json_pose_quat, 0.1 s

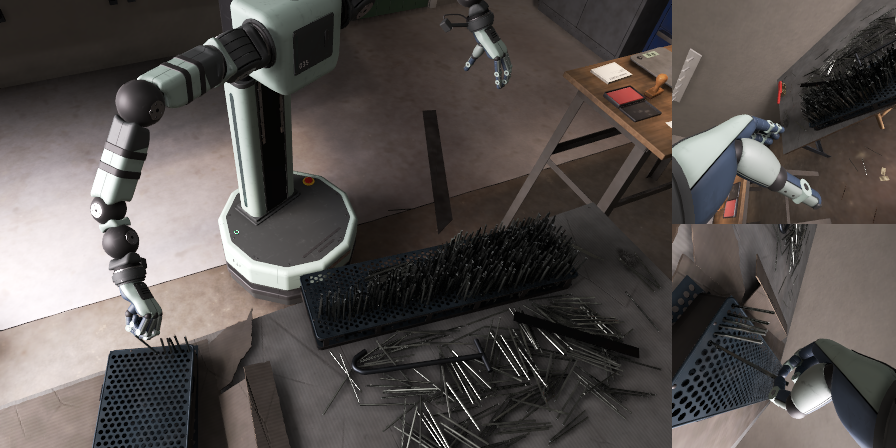R 363 -749 169, 23 -68 -70, 96 28 4, 0, tips 15 32 91, 16 45 91, 5 36 57, -9 35 51. L 504 220 409, 0 0 -100, -100 0 0, 81, tips 13 10 103, 18 -89 104, 3 -89 105, -11 -90 102. Base. Camera 987 -880 1161, -42 49 -76, 73 68 4
{"right": {"position": [0.363, -0.749, 0.169], "rotation": [0.323, 0.558, 0.733, -0.216], "gripper": 0.000, "thumb": [0.015, 0.032, 0.091], "index": [0.016, 0.045, 0.091], "middle": [0.005, 0.036, 0.057], "ring": [-0.009, 0.035, 0.051]}, "left": {"position": [0.504, 0.220, 0.409], "rotation": [0.000, 0.707, -0.707, -0.001], "gripper": 0.081, "thumb": [0.013, 0.010, 0.103], "index": [0.018, -0.089, 0.104], "middle": [0.003, -0.089, 0.105], "ring": [-0.011, -0.090, 0.102]}, "base": [0.000, 0.000, 0.000]}

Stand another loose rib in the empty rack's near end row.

{"right": {"position": [0.363, -0.748, 0.169], "rotation": [0.322, 0.557, 0.733, -0.220], "thumb": [0.015, 0.035, 0.089], "index": [0.016, 0.043, 0.090], "middle": [0.005, 0.037, 0.057], "ring": [-0.008, 0.035, 0.051]}, "left": {"rotation": [0.000, 0.707, -0.707, 0.000]}}
